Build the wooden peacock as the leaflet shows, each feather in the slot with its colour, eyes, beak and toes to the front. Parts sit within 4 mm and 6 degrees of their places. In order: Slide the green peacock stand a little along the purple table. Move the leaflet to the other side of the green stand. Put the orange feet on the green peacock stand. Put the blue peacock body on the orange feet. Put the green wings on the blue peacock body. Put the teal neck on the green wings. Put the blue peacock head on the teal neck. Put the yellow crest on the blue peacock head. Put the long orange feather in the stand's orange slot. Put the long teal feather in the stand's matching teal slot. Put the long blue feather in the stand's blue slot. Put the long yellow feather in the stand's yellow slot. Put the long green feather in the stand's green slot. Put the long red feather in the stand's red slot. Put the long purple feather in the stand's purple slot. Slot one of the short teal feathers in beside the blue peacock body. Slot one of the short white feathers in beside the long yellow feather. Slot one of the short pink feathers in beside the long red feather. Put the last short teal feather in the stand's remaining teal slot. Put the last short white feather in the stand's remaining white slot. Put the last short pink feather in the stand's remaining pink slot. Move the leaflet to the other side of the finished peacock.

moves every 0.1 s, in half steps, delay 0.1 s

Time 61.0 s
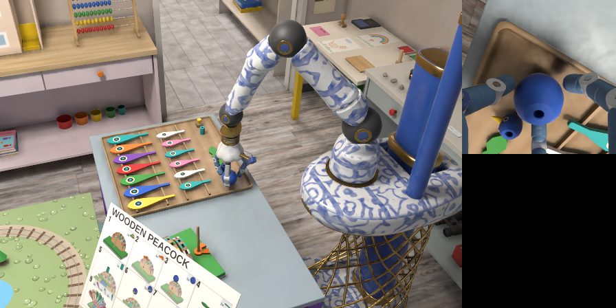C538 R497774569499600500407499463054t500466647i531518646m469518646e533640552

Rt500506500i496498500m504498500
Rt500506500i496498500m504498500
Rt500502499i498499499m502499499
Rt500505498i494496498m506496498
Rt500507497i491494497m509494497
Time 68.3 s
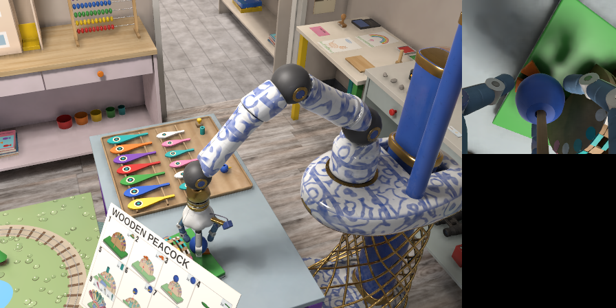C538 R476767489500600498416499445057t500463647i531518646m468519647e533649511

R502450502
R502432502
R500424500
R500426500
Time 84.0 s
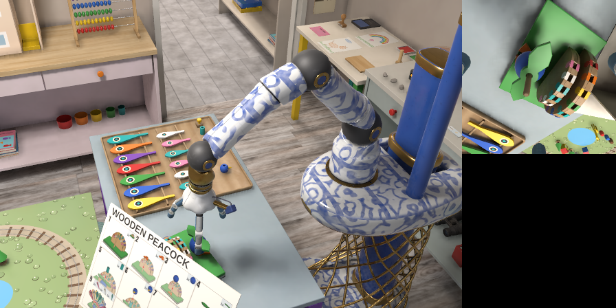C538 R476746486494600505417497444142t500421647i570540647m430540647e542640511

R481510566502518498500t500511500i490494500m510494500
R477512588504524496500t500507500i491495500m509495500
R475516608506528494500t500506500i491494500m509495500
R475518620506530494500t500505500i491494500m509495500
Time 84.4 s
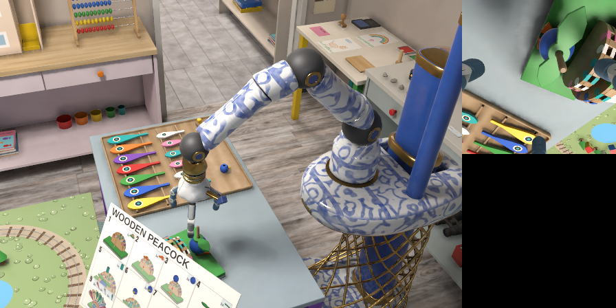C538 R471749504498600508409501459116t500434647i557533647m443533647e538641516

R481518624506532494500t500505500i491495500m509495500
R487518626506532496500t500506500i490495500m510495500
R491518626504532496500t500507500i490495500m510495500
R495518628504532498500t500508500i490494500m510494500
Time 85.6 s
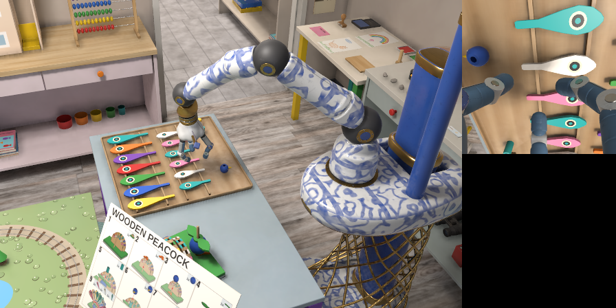C538 R467760588507599509404505528041t500466647i522513647m478513647e522652551

R505516626498528506500t500503499i496497499m504497499
R507516626496528506500t500503498i493496497m507496497
R509516626496526506500t500504500i500499500m501500500
R511516624496526508500t500503500i498499499m502499499
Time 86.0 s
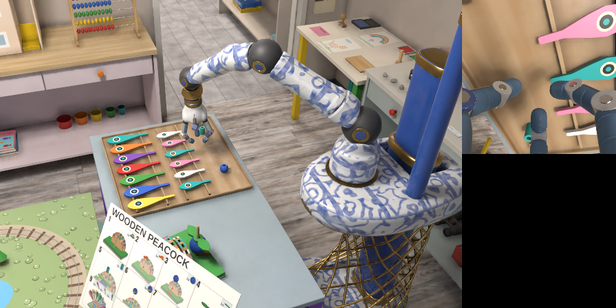C538 R468764616505600504412503547029t500473646i517510645m483510645e520661569

R511514616496526508500t500503499i497499499m503498499
R511512602496522508500t500502501i502501501m498501501
R507510574496516506500t500501500i499500500m501500500
R506506548498510504500t500499501i504502501m496502501
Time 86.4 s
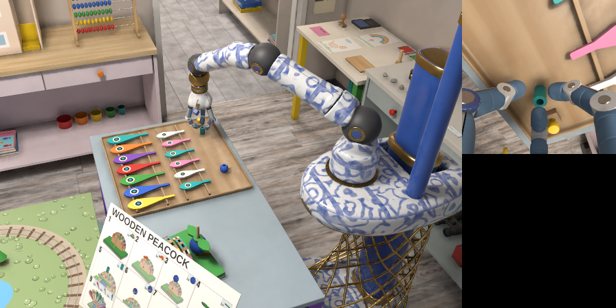C538 R470767637501600499421501561027t500476646i518510646m482510646e522672584

R504502522t500501500
R502500506m497501501
hold
hold
R498506498
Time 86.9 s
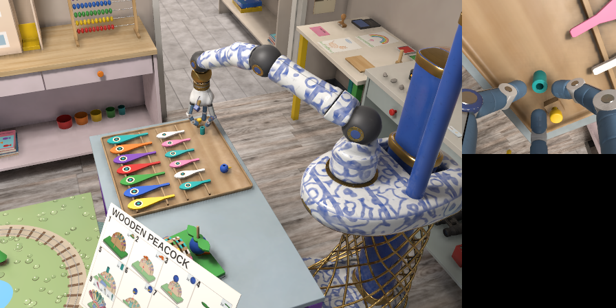C538 R471767640500600499422500563031t500477646i520512646m480511647e523674586

R498516498t500499500
R498528498
R500534498
R500528500
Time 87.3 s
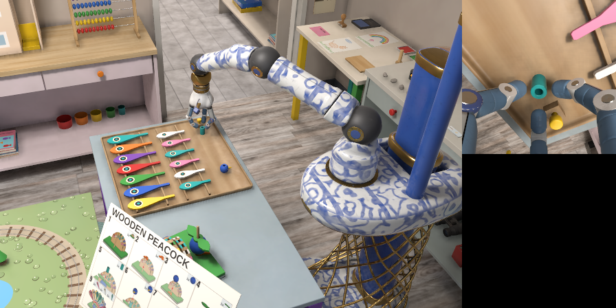C538 R470772640500600499422500563031t500476646i520512646m480512647e522677587

R500518500
hold
hold
hold
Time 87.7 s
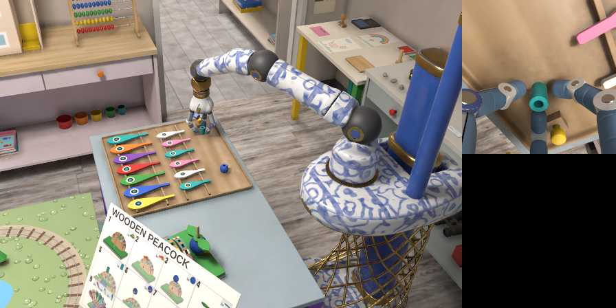C538 R470775640500600499422500563031t500476646i520512646m480512647e522678587

Rt500504500i497498500m505498500
R500500500
Rt500504501i497498501m505498500
Rt500504501i496498501m505497500
Rt500505500i496498500m504497500
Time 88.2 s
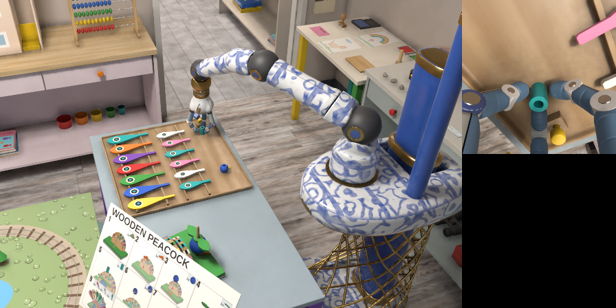C538 R470775640500600499422500563023t500480647i518510647m484510647e522678587

Rt500506500i495497500m505497500
Rt500506500i495497500m505497500
Rt500502498i497498498m503498498
Rt500505496i493496495m507495495
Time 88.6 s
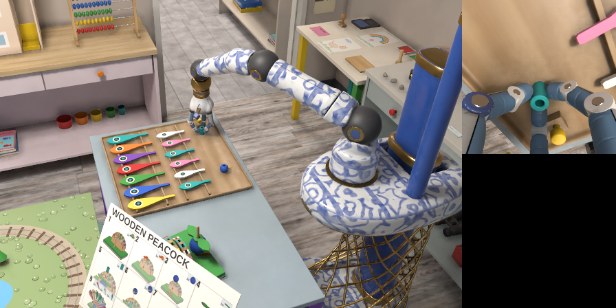C538 R470775640500600499422500563016t500485648i515509648m487508648e522678587

Ri492495495
R500496500i493496496
R500492500m506497497
R500486500
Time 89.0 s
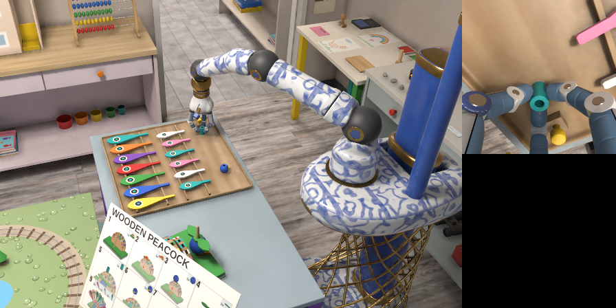C538 R470775640500600499422500563015t500484646i514508646m488507646e522678587

R500480500
R502478498
R506476496
R506476496e500480486
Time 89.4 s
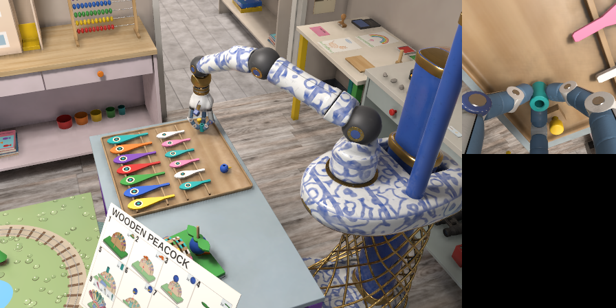C538 R471770640500600500422500563015t500484646i514508646m488507646e523674586

R506480496
R504486496
hold
hold
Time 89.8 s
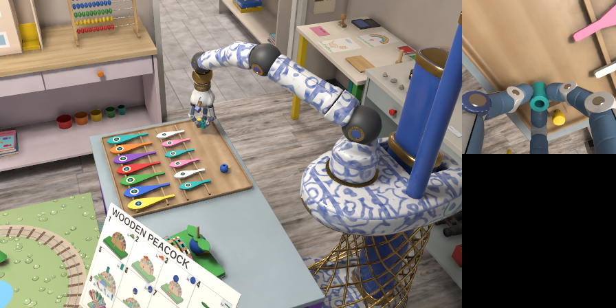C538 R472767639500600500422500563015t500484646i514508646m488507646e523672585

hold
R500496482500498498500
R500492462500494498500
R499486432498488496500
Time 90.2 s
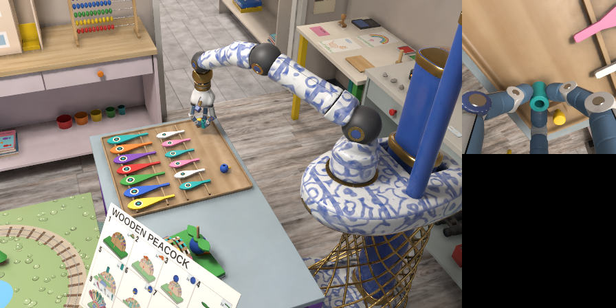C538 R472766636501600499421501562015t500484646i514508646m488507646e522669582

R499480408498484492500
R499476388496478490500
R499476376496474488500
R499476374494474488500
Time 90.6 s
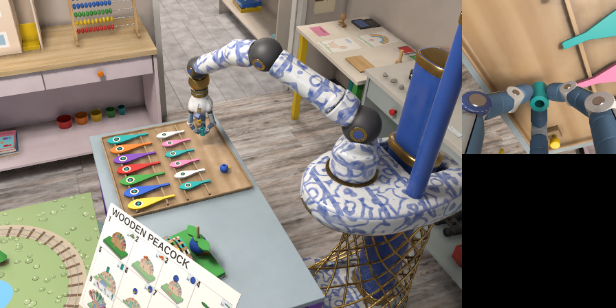C538 R472762615506600498414506550015t500484646i514508646m488507646e522658568

R497476372494472490500
R497476372494472492500
R497476372494472492500
R497476372494472494500
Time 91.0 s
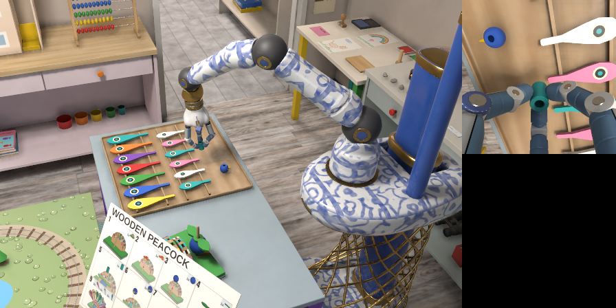C538 R472757587513599497406513531015t500484646i514508646m488507646e524650554

R499476372494472496500
R501476374494470496500
R499476374494470498500
R499476374494470502500
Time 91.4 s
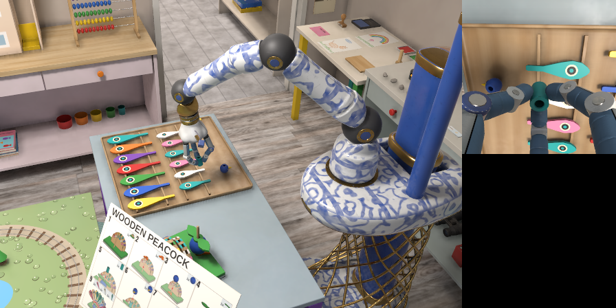C538 R472752562516599497402516511015t500484646i514508646m488507646e527646544

R501476374494470504500
R503476372494468506500
R503476372496468506500
R505474374496468508500
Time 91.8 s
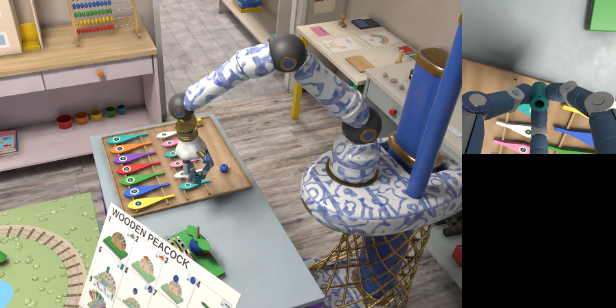C538 R472746531513599497402513484015t500484646i514508646m488507646e533640532

R507474374498466512500
R509476376500464514500
R509480380500466514500
R509486400500470512500t500505498i494496497m506495497
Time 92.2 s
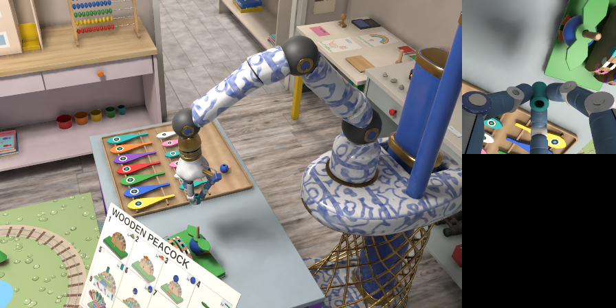C538 R474742507506600499408506462015t500484646i514508646m488507646e538638524

R509494426500474510500
R504502456498486506500
R502508480
R500508494500500500500
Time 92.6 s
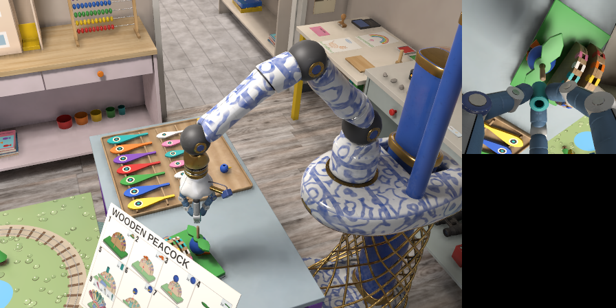C538 R475740489499600500416499446015t500484646i514508646m488506646e541638518

R500506500
hold
hold
hold
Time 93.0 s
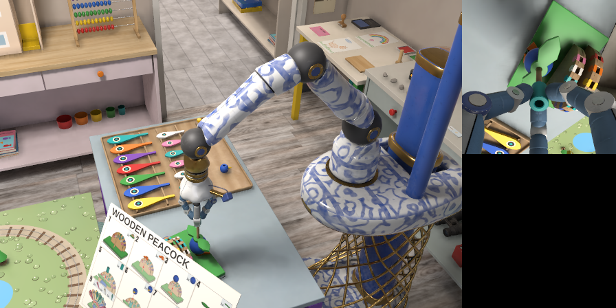C538 R476742489499600500416499446015t500484646i514508646m488506646e541638517

R500500500
hold
R500502500
R500504500
R500510500
R500514502
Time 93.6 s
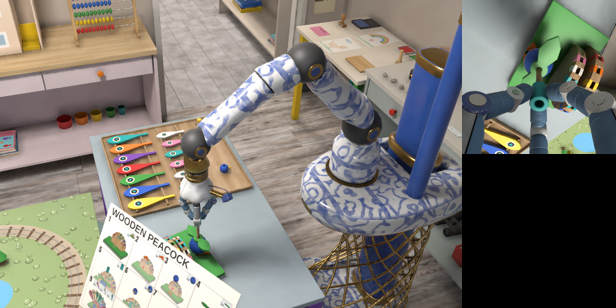C538 R476742489499600500416499446015t500484646i514508646m488506646e540639517

R500520502
R500526500
R500540500
R500550500
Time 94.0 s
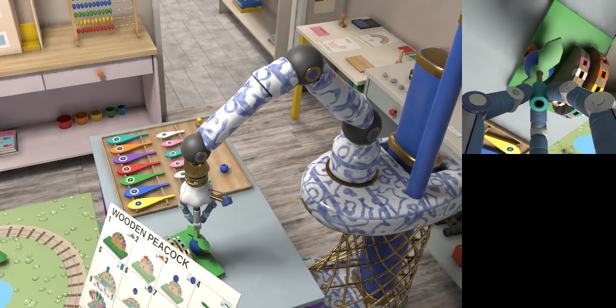C538 R475748489499600500416499446015t500484646i514508646m488506646e538641516

R500540500
R502522500
R502508500
R500502500i494495497m507497496
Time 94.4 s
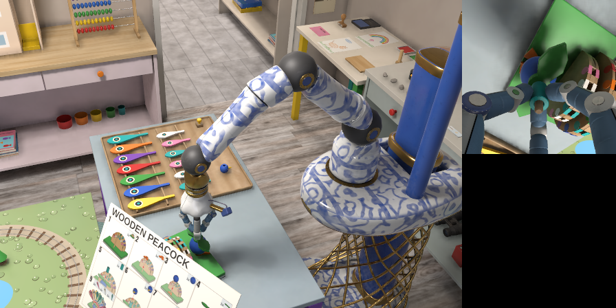C538 R476755489499600500416499446015t500484646i514508646m488506646e536643515

hold
hold
Rt500504499i495497498m504497498
Rt500501499i498499499m501499499
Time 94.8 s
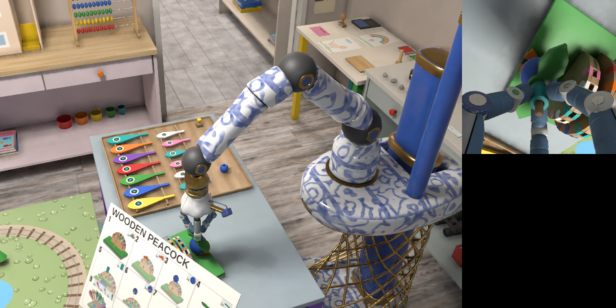C538 R476755489499600500416499446015t500484646i515507646m489507646e536643515

Rt500499500i500501500m499500500
Rt500499500i501501500
Rt500498500i502501500m498501500
Rt500498500i502501500m498501500
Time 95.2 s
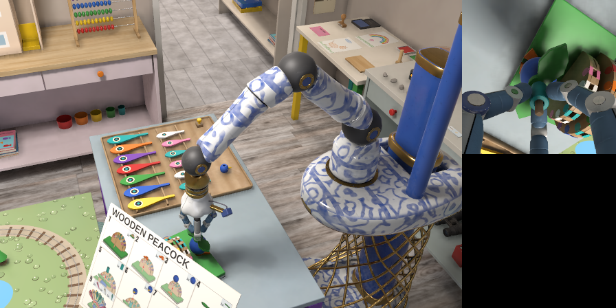C538 R476755489499600500416499446018t500483647i516509647m487507646e536643515

Rt500494500i505503500m494504500
Rt500490500i508505500m490506500
Rm491505500
hold
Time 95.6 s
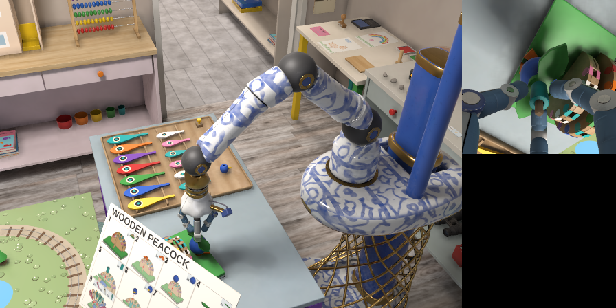C538 R476755489499600500416499446033t500475647i522512647m480512646e536643515

hold
Rm498501500
R500498500
R500494500
R500486502
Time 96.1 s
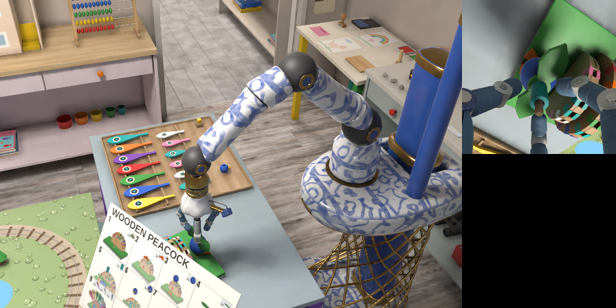C538 R476755489499600500416499446041t500472647i525514647m475514646e536643515

R502472504500502500500
R502458510500508500500
R502450522500518500500
R506452538500528498500
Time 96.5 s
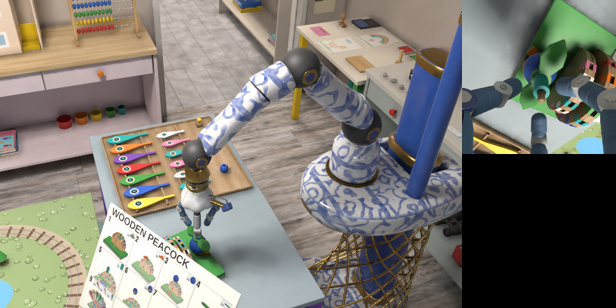C538 R476748491499600500414499450041t500472647i525514647m475514646e539639517

R507466554498536498500
R507484568498540498500
R507496574500540498500
R509504576500538498500e508490516
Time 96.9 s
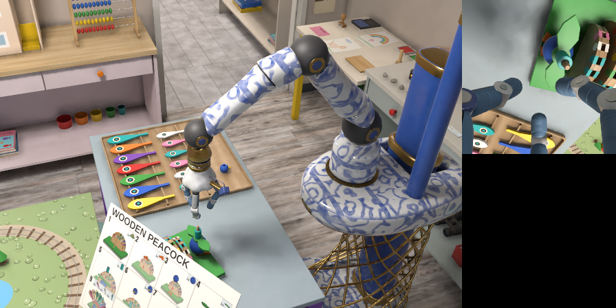C538 R477742503500600499403499475041t500472647i525514647m475514646e543634523

R509510578500536498500
R509514578500534498500
R507514578502532500500
R509514578502530500500
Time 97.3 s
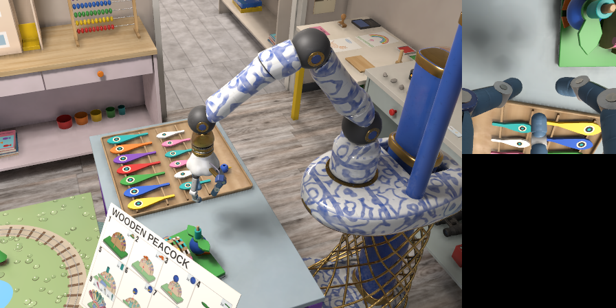C538 R479744520501600498400501502041t500472647i525514647m475514646e544633527

R511514576500530500500
R509516576500530500500
R511518576502528500500
R513520576502526500500
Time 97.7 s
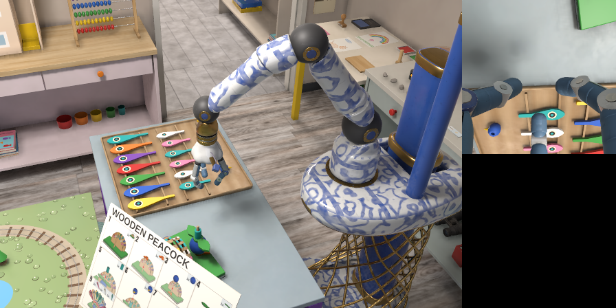C538 R481748537500600499403501525041t500472647i525514647m475514646e542632533

R513520576500524500500
R515522574500524500500
R517524572502522500500
R517526570502522500500
